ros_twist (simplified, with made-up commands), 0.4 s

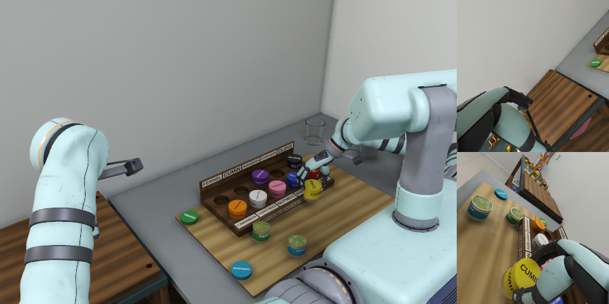R 446 -250 107, 0 0 -100, 54 84 0, 46, tips 13 10 105, 18 69 105, 3 69 105. L 373 417 385, 0 0 -100, -100 0 0, 81, tips 13 10 103, 18 -89 104, 3 -90 105. Base. Camera -175 517 810, 69 -50 -52, -60 -80 -2

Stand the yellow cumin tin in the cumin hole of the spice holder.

right_twist: {linear: {x: 0.179, y: 0.125, z: 0.057}, angular: {x: 0.01, y: 0.01, z: -0.02}}
right_gripper: {position: 0.031}
right_thumb: {thumb_x: 0.000, thumb_y: 0.000, thumb_z: 0.000}
right_index: {index_x: 0.000, index_y: 0.000, index_z: 0.000}
right_middle: {middle_x: 0.000, middle_y: 0.000, middle_z: 0.000}
left_twist: {linear: {x: 0.001, y: 0.001, z: -0.001}, angular: {x: 0.00, y: 0.00, z: 0.00}}
left_gripper: {position: 0.081}
left_thumb: {thumb_x: 0.000, thumb_y: 0.000, thumb_z: 0.000}
left_index: {index_x: 0.000, index_y: 0.000, index_z: 0.000}
left_middle: {middle_x: 0.000, middle_y: 0.000, middle_z: 0.000}
cmd_vel: {linear: {x: 0.000, y: 0.000}, angular: {z: 0.000}}
